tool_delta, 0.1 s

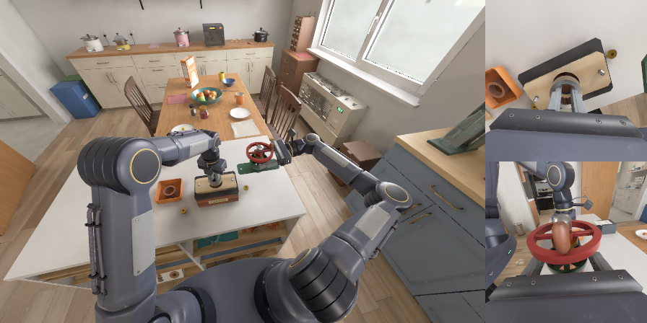R 72 500 479, -96 21 -18, -18 0 98, 79. L -126 590 441, -1 100 -1, 95 1 -32, 17. Base. Camera 721, 0 73 68, 100 0 0

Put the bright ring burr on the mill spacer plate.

R502500500500501500481 L500501509500500500503 B500500500
